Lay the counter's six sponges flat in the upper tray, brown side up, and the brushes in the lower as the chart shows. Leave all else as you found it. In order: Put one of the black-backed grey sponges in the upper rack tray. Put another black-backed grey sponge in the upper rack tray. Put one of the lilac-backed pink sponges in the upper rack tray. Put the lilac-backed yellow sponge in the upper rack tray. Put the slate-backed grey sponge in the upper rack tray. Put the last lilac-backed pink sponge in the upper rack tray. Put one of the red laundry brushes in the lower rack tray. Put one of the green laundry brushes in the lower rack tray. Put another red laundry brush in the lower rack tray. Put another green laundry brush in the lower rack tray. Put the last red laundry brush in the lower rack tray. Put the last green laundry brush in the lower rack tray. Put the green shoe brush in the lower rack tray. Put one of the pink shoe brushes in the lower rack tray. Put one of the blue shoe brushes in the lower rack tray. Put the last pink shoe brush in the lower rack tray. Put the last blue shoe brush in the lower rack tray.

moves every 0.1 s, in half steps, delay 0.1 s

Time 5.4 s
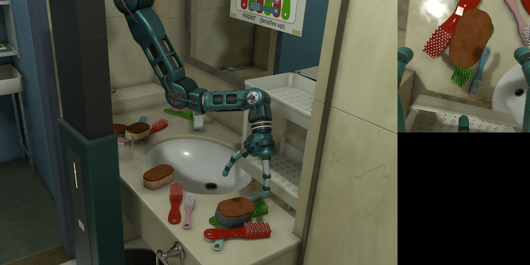C526 R551674528488599499464496593148t500416653i573542653m427542653e494624576

hold
hold
R489512490496496499500t500503500i498499500m502499500
R478526481491494498500t500508500i493496500m507496500
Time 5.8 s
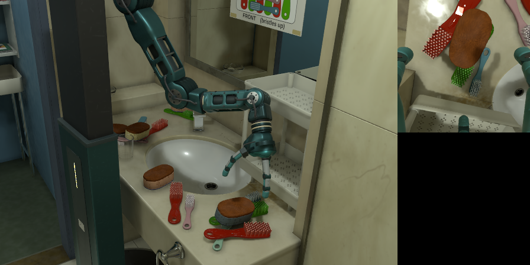C526 R551674528488599499464496593148t500416653i573542653m427542653e494624576

R469536475487492499500t500512500i490494500m510494500
R464536473487490497500t500510500i490495500m510494500
R467530476489490497500t500508500i491495500m509495500
R476522482491494498500t500505500i497498500m503498500
